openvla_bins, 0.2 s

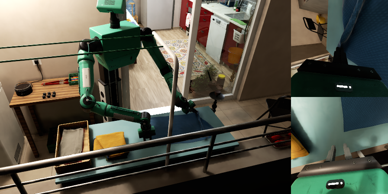R 17 314 1514, 10 84 54, 98 -18 10, 26. L 424 124 1856, 75 42 52, -62 71 33, 2. Base. Camera 2013, 1 -82 -58

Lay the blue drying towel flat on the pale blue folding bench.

128 128 128 128 128 128 61 123 128 128 128 128 128 12 128 128 128
